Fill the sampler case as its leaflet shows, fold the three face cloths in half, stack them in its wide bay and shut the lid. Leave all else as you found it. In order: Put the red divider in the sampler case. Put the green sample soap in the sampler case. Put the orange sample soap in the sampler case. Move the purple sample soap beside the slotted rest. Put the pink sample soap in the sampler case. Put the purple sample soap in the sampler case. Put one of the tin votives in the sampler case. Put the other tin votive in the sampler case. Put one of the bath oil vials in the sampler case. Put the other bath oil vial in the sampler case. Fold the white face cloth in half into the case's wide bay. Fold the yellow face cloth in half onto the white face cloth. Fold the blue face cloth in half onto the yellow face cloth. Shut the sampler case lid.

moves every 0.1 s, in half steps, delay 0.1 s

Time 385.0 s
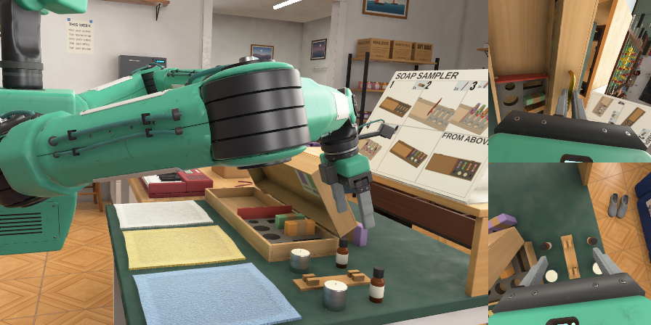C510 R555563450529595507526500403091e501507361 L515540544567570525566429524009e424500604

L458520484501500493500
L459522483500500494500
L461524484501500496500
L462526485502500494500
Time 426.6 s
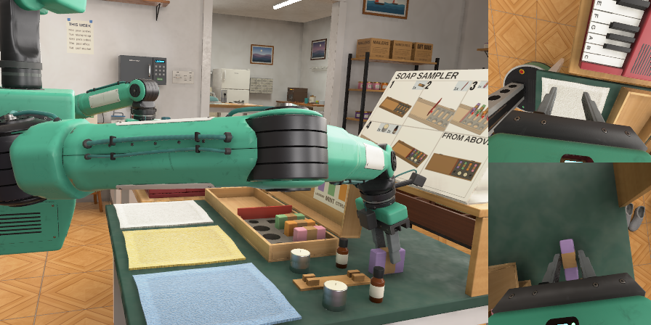C510 R580588467528595511536500407030e513519384 L423562582500600500594500535051e341530620

R499498499500500500495
hold
R499498499500500500495
hold
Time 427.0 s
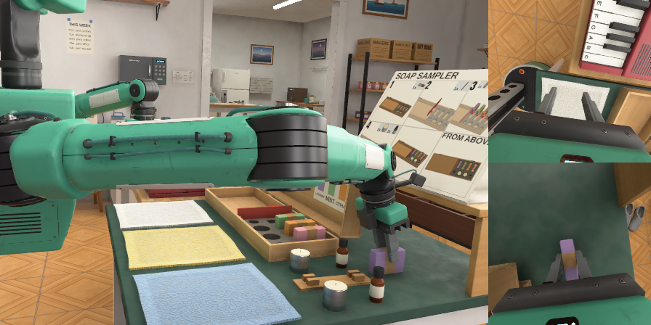C510 R580588467528596511536500407024e513519384 L423562582500600500594500535051e341530620

hold
R499498499500500500495
R499498499500500500495
hold
R499498499500500500504
hold
R499494499
R497484497
R493466496
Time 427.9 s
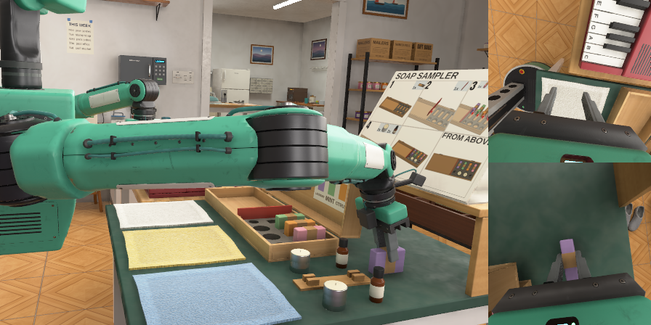C510 R579587467527596510536500407023e513519384 L423562582500600500594500535051e341530620

R488450495
R483440493
R473442492
R456450493
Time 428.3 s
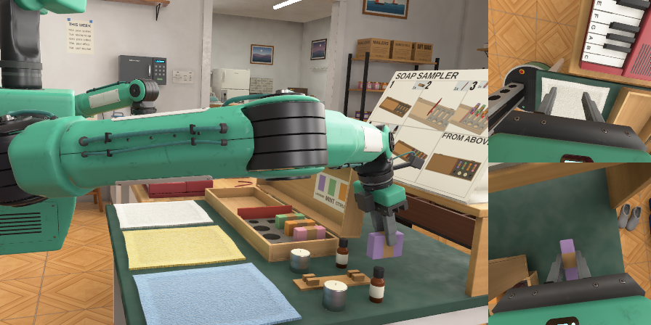C510 R576576466528596510536500407023e511514381 L423562582500600500594500535051e341530620

R434464490
R419476489
R410482493e482482463
R415488508e489482482
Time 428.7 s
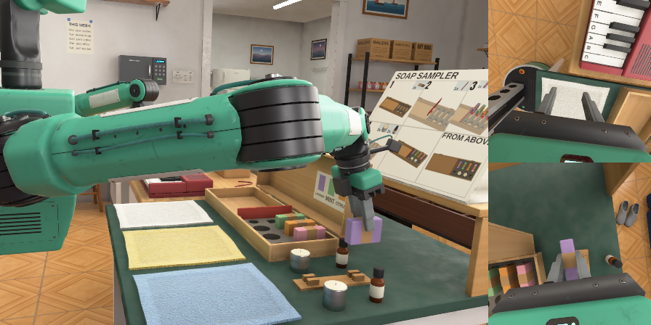C510 R558570464528595511535500406023e507510373 L423562582500600500594500535051e341530620

R428492530e499486507
R442496553e511488536
R455498575e518488561
R461500586
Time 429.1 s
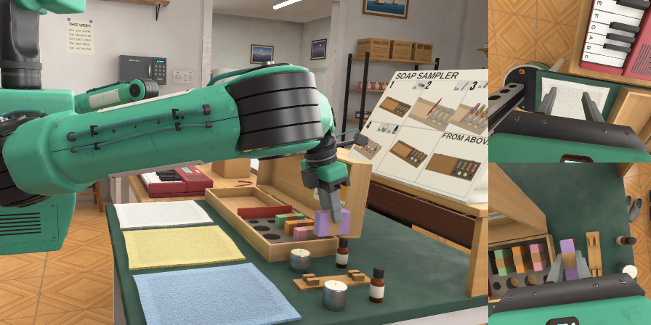C510 R547569474528596510536500407023e509506379 L423562582500600500594500535051e341529620

R464500589
R464498589
R464498589
R464500589
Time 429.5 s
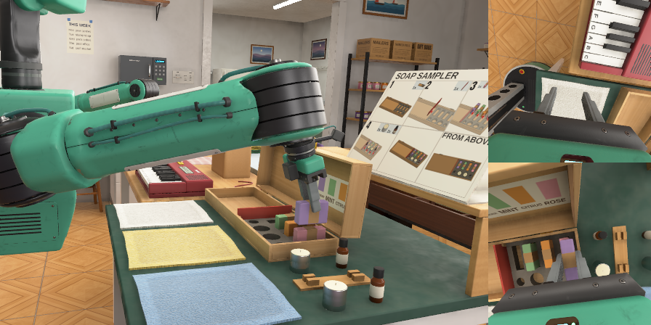C510 R540570494528596510535500406023e512505396 L423562582500600500594500535051e341530620

R464500589e504492586
R466500587
R467498586
R471504581
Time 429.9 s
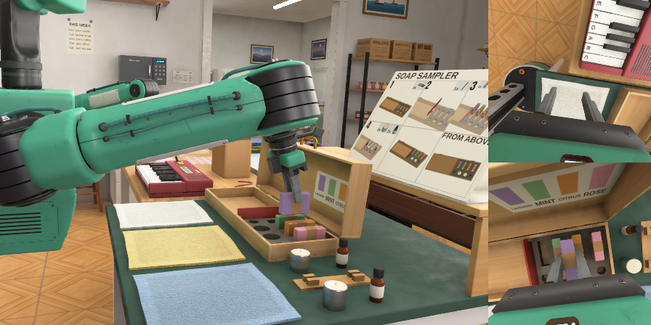C510 R531570516528596510535500406023e512504415 L422562582500600500594500535051e341530620

R476508575
R483516562
R490522545
R496526526
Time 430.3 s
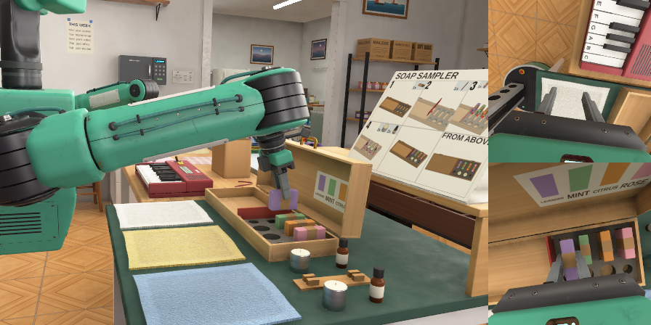C510 R528575528528596510535500406023e511507429 L423563582500600500594500535051e341530620

R499526510
R500524500
R500516497
R498508496
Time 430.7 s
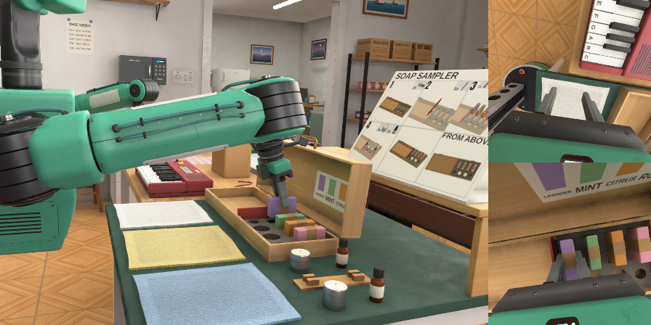C510 R528579529528596510535500407023e511510431 L423562582500600500594500535051e341530620

hold
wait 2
R499500499
R499504499
R499510499
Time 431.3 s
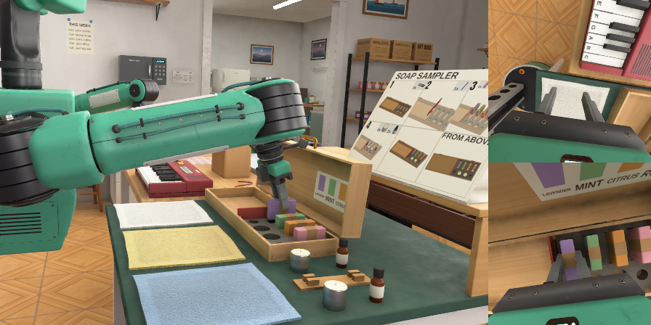C510 R528580529528596510536500407023e511510431 L423562582500600500594500535051e341530620

R499514499
R499516499
R499514499
R499514499
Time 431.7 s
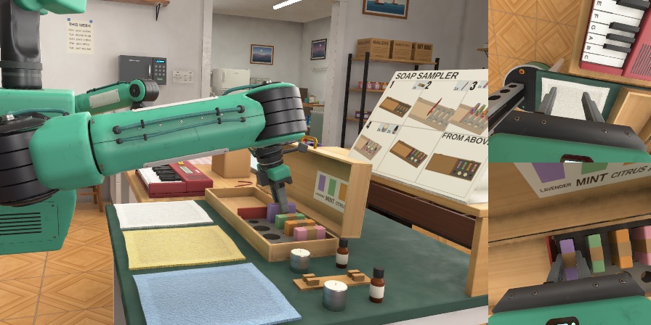C510 R528584529528596510535500407023e511512432 L423562582500600500594500535051e341530620

R498512496
R498510496
R499506499
R499502499
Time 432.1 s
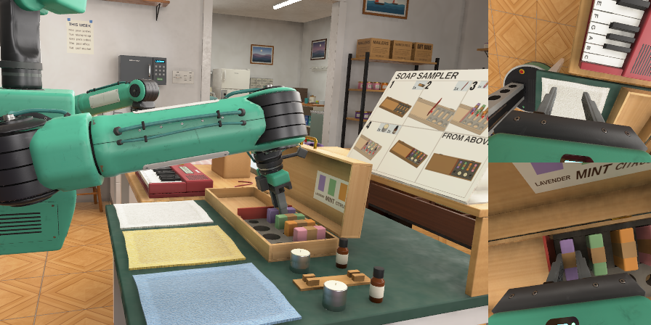C510 R528587529528596510536500407023e511514432 L423562582500600500594500535051e341530620

R499500499
hold
hold
R499500499500500500510
hold
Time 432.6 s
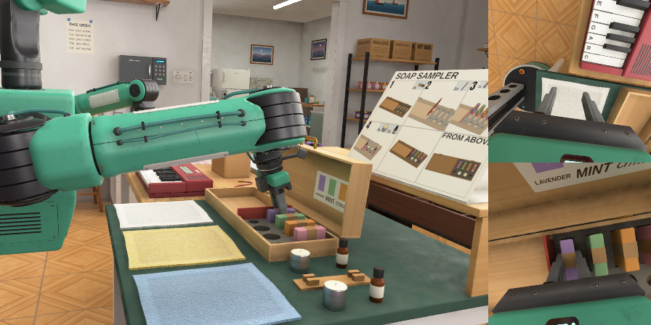C510 R528587529528596510535500407033e511514432 L422562582500600500594500535051e341530620

R500500497
hold
hold
hold
R497488497
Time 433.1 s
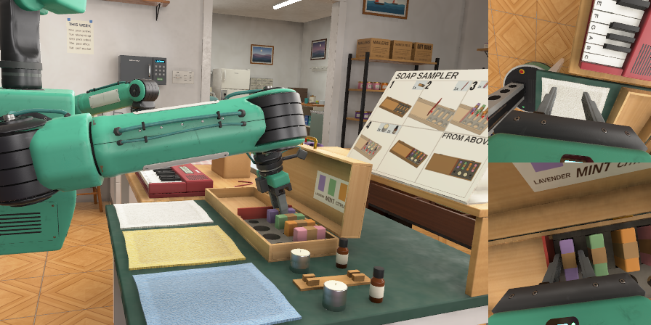C510 R528587529528596510536500407033e511514432 L423562582500600500594500535051e341530620

R496476496
R494460492
R493450483501500501503e498472487
R496452465499500504500
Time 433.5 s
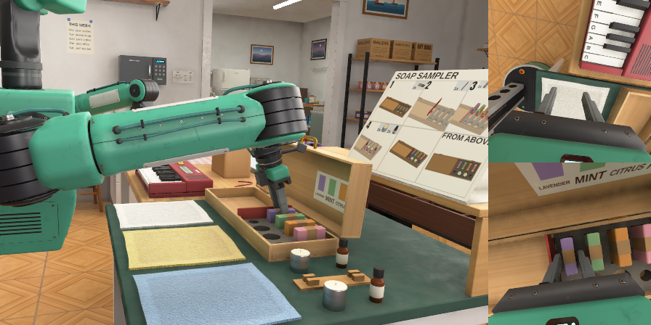C510 R527578527527596510535500407036e511510430 L423562582500600500594500535051e341529620

R499464443498500506505
R502478422496500510500
R504488408497500513505
R507492402497500513500
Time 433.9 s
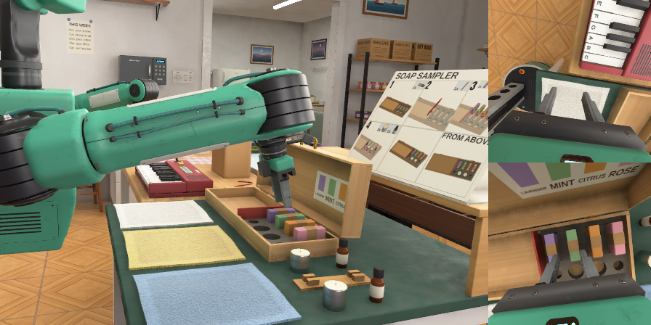C510 R528575512521597508536500407047e513507415 L423562582500600500594500535051e341529620

R508492400495500512505
R507492402495500512500e496498419
R505494403495500512504
R505498406495500512500
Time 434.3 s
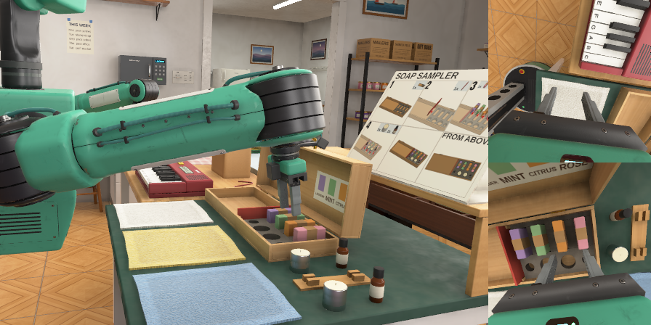C510 R530573492513599505536500407056e512507396 L422562582500600500594500535051e341530620

R506502412495500512500
R506512420495500512500
R505520427496500510500
R504522435496502507500
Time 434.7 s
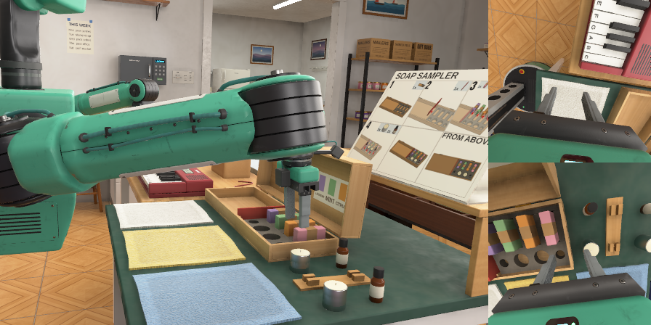C510 R531576474504600502536500407056e510510382 L423562582500600500594500535051e341530620

R503520442496502507503e491510462
R502516456498500506500e493508472
R501510472e495506482
R499504486499500501500
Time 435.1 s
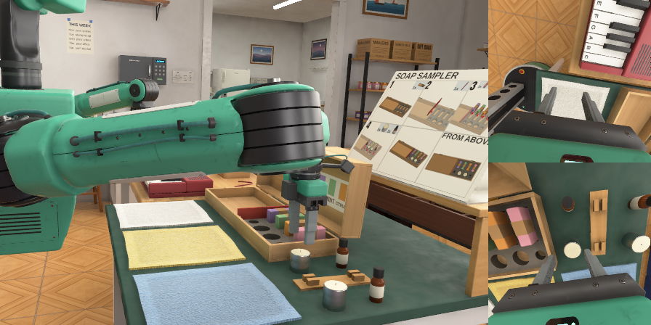C510 R532580465500600500535500406059e509512375 L423562582500600500594500535051e341530620

hold
R499498499
hold
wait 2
R500506497
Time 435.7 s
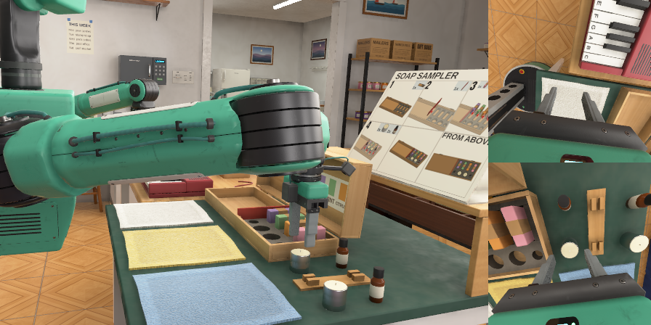C510 R532580464500600500535500406059e509512375 L423562582500600500594500535051e341530620

R501516499500500500497
R501526499
R501534499
R500534497
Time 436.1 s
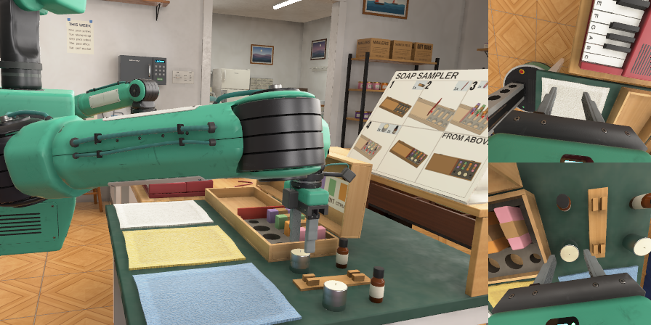C510 R532585464500600500535500406056e509515375 L423562582500600500594500535051e341530620

R500530497
R499522499
R499514499
hold
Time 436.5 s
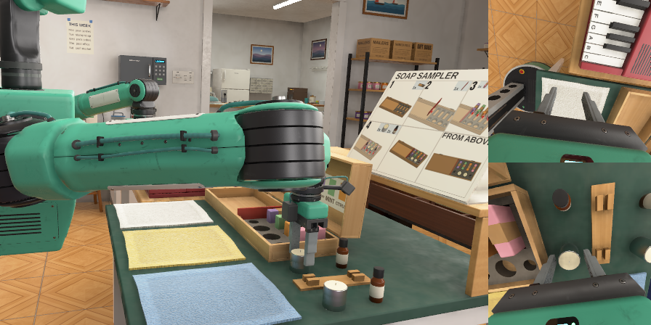C510 R533590464500600500535500406056e510517376 L423562582500600500594500535051e341530620

hold
hold
R500498497500500500495
hold
R499498499501500499495
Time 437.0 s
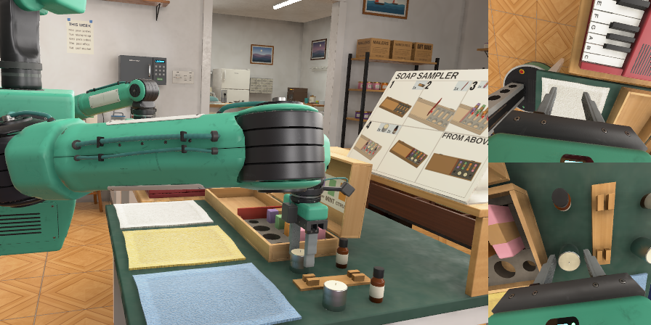C510 R533591464500600500535500406051e510518375 L423562582500600500594500535051e341530620

hold
R499498499500500500495
hold
R499500499500500500495
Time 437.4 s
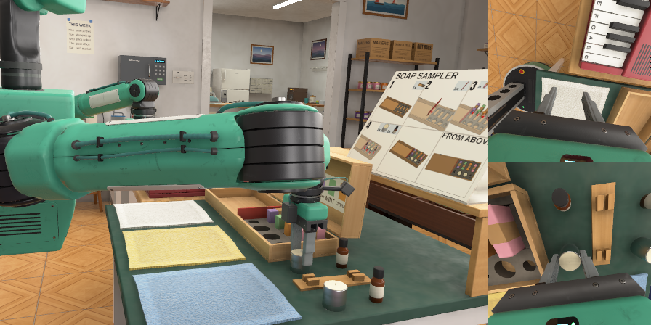C510 R533590464500600500535500406041e510518375 L423562582500600500594500535051e341530620

hold
hold
hold
R499490499
R499480499
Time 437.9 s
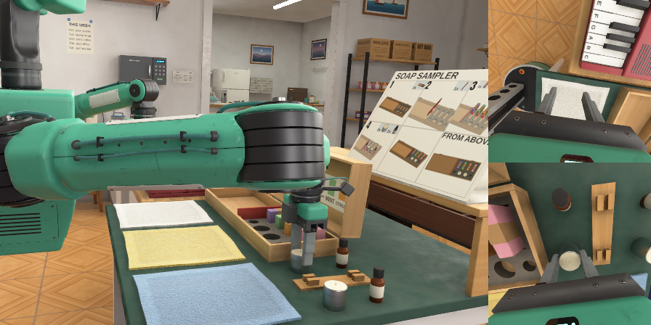C510 R532589464500600500535500406041e510517375 L423562582500600500594500535051e341530620

R500462500
R497450503e497476503
R492448512e499474510
R487452523e503476521
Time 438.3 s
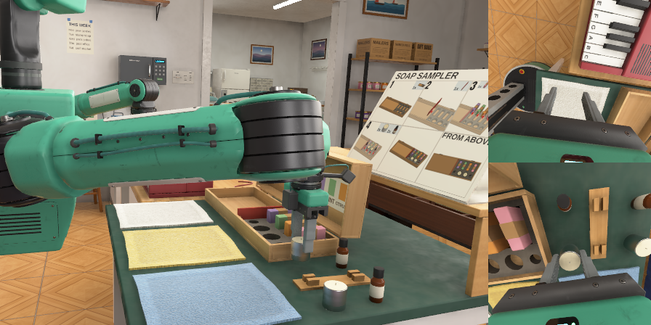C510 R532581466500600500535500406041e509513376 L423562582500600500594500535051e341529620

R480468544e510484540
R473482561e513486557
R466494574e516490567
R464496580e516496576
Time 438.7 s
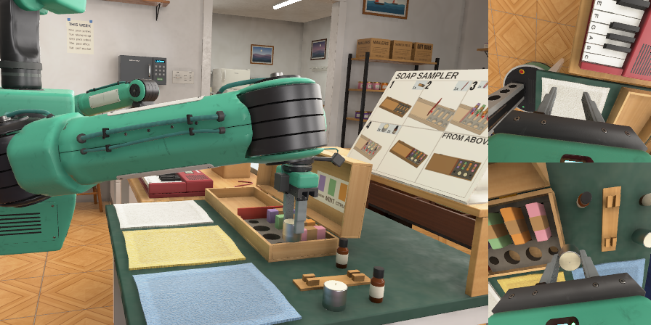C510 R526577480500600500535500406041e511509387 L423562582500600500594500535051e341530620

R464498580e513496576
R464498580e509496577
R465500579e506498578
R467502577e505504576
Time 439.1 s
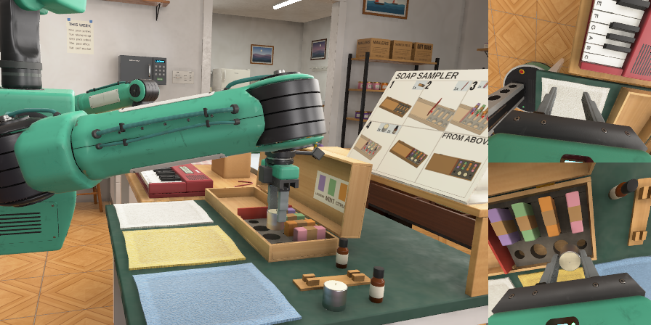C510 R519577496500600500535499406041e513508403 L422563582500600500594500535051e341530620

R470506570e502504571
R475510561e500506564
R484516545
R492520527
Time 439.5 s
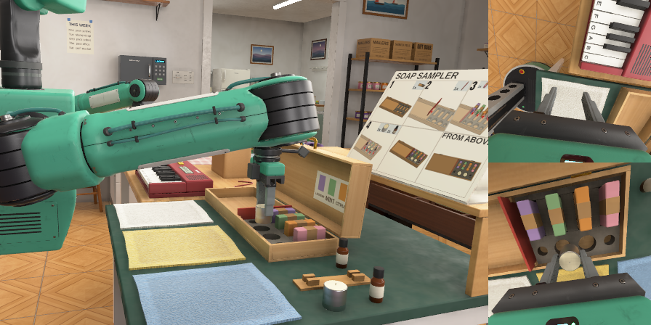C510 R514579509500600500535500406041e513510417 L423562582500600500594500535051e341529620

R498516511
R499510501
hold
hold
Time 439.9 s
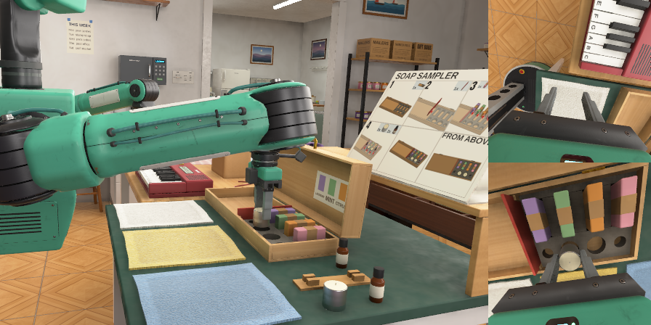C510 R514582511500600500535500406041e513511419 L423562582500600500594500535051e341529620

hold
R500502497
R500506497
R500510497
R500512497
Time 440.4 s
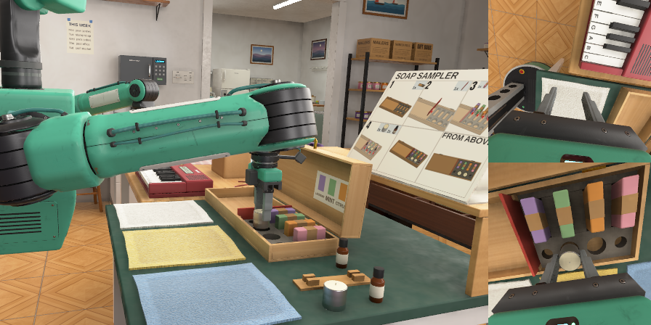C510 R514583511500600500535500406041e514512419 L423562582500600500594500535051e341529620

R499514499
R499516499
R499516499
R500514497
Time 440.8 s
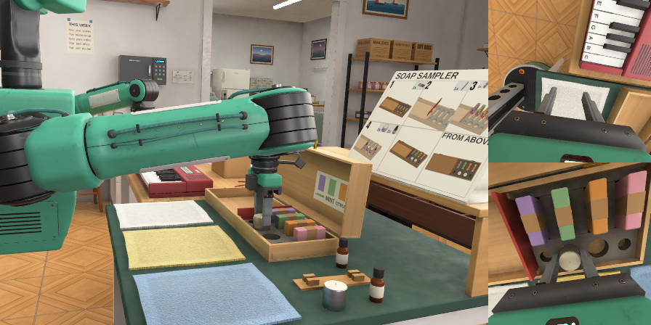C510 R514587511500600500535500406041e514514419 L423562582500600500594500535051e341529620

R500510497
R500506497
R499502499
hold
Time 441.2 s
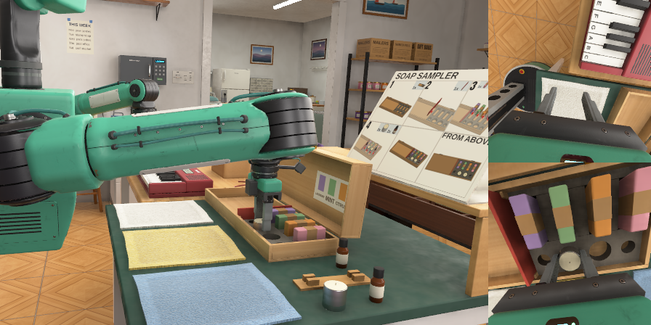C510 R514589511500600500535500406041e514515419 L422562582500600500594500535051e341529620

hold
R499500499500500500511
hold
hold
hold
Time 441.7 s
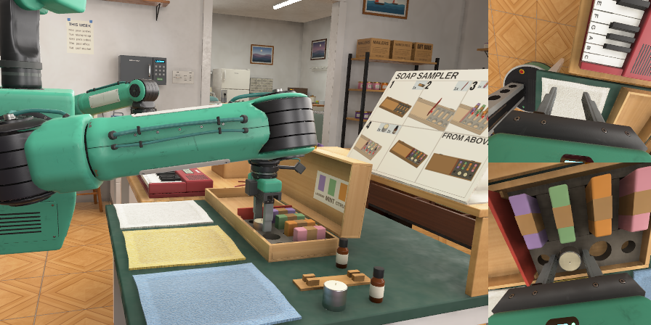C510 R514589511500600500535500406052e514515419 L423563582500600500594500535051e341529620

hold
hold
R500488497
R498476496
R498460493
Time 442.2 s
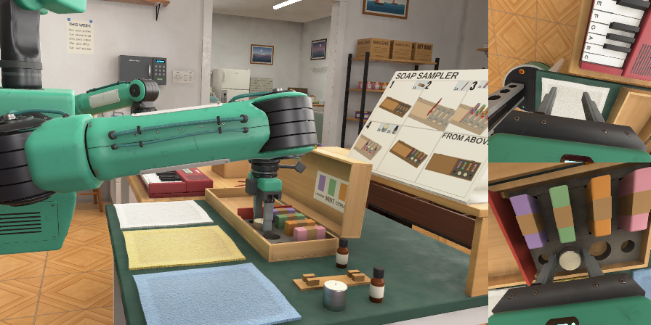C510 R514587511500600500535500406052e514514419 L423562582500600500594500535051e341529620

R502450486
R509454468
R515466449e498480451
R524482428e499488435
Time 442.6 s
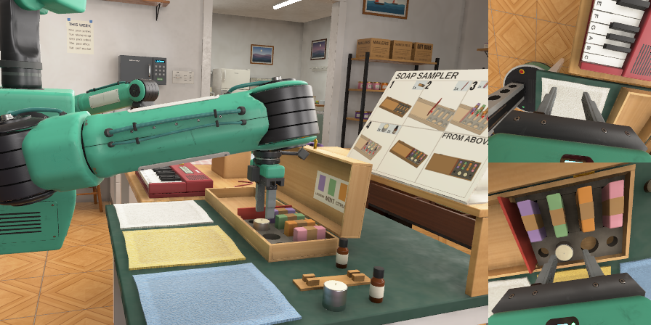C510 R516578505500600500535500406052e514509412 L422563582500600500594500535051e341529620

R529492413500500500503e498498421
R530498406e496504414
R530498406e492504415
R530498409e488504417
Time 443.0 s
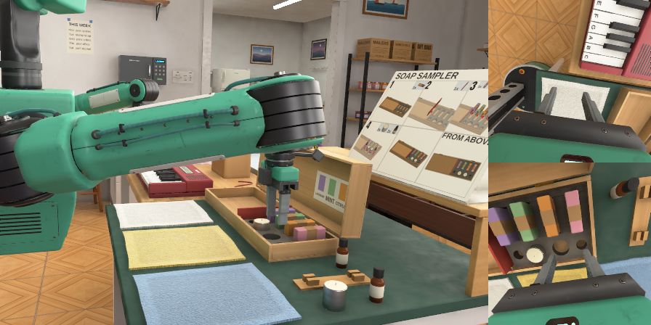C510 R523577486500600500535500406055e513509394 L423562582500600500594500535051e341529620

R531498407
R531498407
R530498406
R530498406
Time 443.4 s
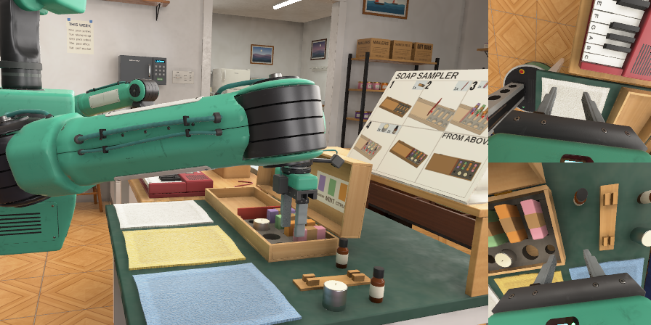C510 R530577464500600500535500406055e509511376 L423562582500600500594500535051e341530620

R530498406500500500503e473510428
R531498407e470504434
R531498407
R528500410
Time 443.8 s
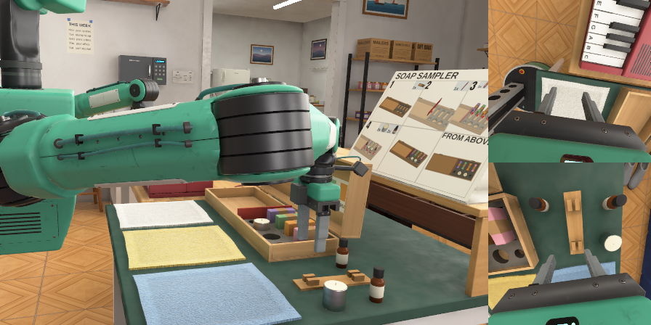C510 R537577447500600501535501406058e502513360 L423562582500600500594500535051e341529620

R527504415
R525510423
R520514435
R513512455
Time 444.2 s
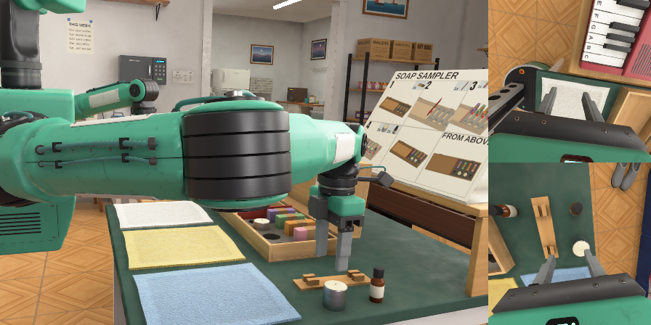C510 R542579430500600501535501406058e496517349 L423562582500600500594500535051e341529620

R505510473
R502504489
R501500496
hold
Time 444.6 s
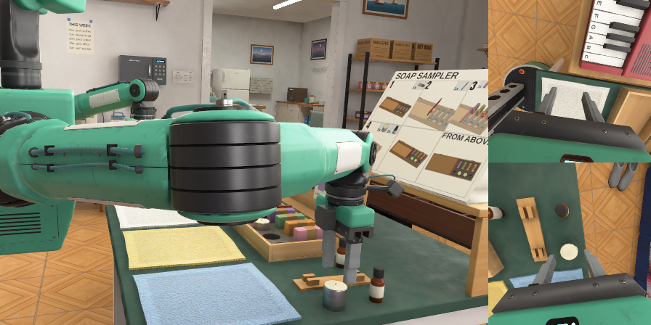C510 R543581427500600500535500406058e495518347 L423562582500600500594500535051e341529620

hold
hold
hold
R497498500
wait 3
R499506501
R499514501500500500497e505498507
R500524500
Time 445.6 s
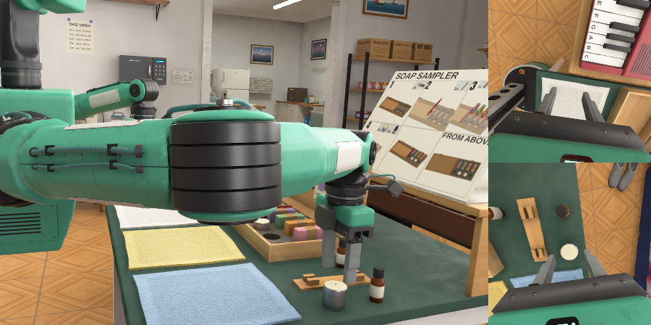C510 R543582427500600500535500406058e495518348 L423562582500600500594500535051e341529620

R500530500
R497532500
R499528499
R499520499
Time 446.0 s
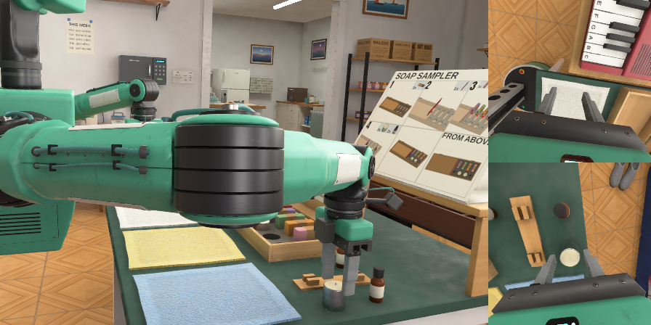C510 R543588427500600500535500406055e496520348 L423562582500600500594500535051e341530620

R499512499
hold
hold
hold
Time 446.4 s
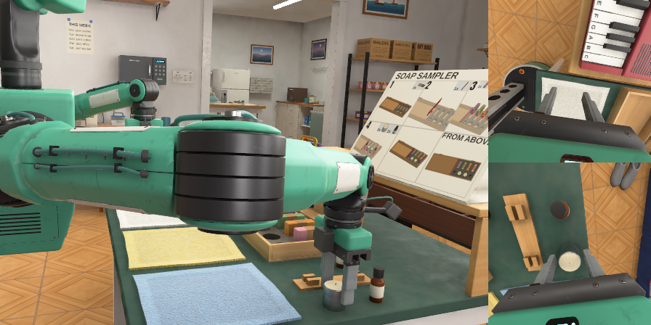C510 R543591427500600500535500406055e496521348 L423562582500600500594500535051e341530620

R499498499500500500495
hold
R500498500500500500495
hold
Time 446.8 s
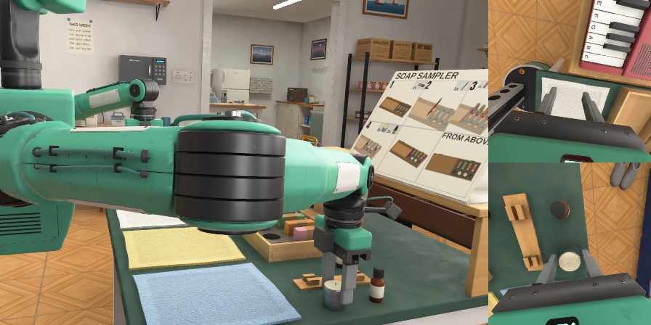C510 R543591427500600500535500406045e496521348 L423562582500600500594500535051e341530620

R497498500500500500495
hold
R499498499500500500495
hold
hold
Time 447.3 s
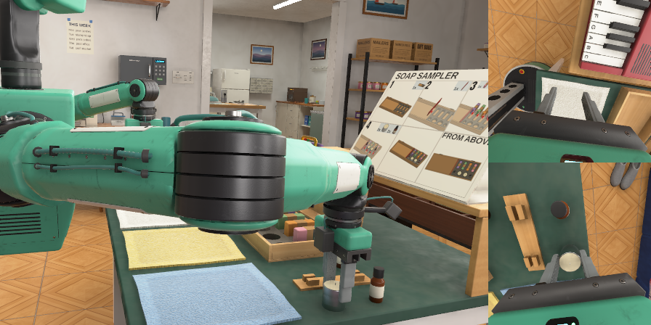C510 R543591427500600500535500406041e496521348 L423562582500600500594500535051e341530620

hold
R497490500
R497478500
R497460500
R497448503
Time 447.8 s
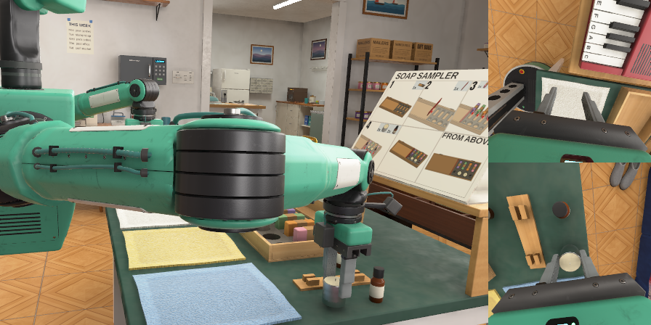C510 R543586428500600500535500406041e495519348 L423562582500600500594500535051e341530620

R492448515
R488454529e510476519
R479470551e519476533
R475484568e528482546
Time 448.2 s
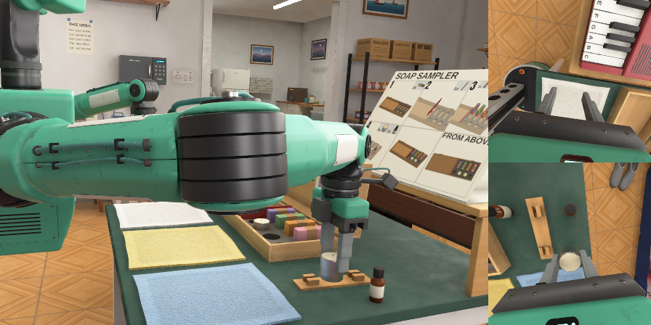C510 R541577434500600500535500406041e497515352 L423562582500600500594500535051e341530620

R471494581e535490557
R470498585e535490563
R469498587e532488563
R469496587e531488567
